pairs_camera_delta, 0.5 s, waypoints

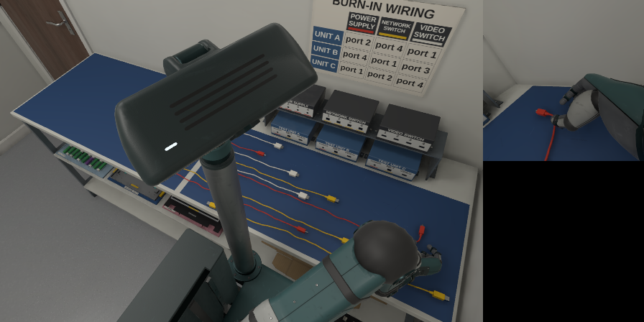R 549 258 909, 38 -33 86, 92 26 -31, 16, tips 15 25 124, 15 69 125, 7 43 74. Base. Camera 1819, -10 -61 -78

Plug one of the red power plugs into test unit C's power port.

position x=+32 y=-30 z=+46 rotation rx=-0.3 ry=-1.7 rz=-2.2 thumb thumb_x=+0 thumb_y=+0 thumb_z=+0 index index_x=+0 index_y=+0 index_z=+0 middle middle_x=+0 middle_y=+0 middle_z=+0 | base forward=+0 left=+0 turn_left=+0.0
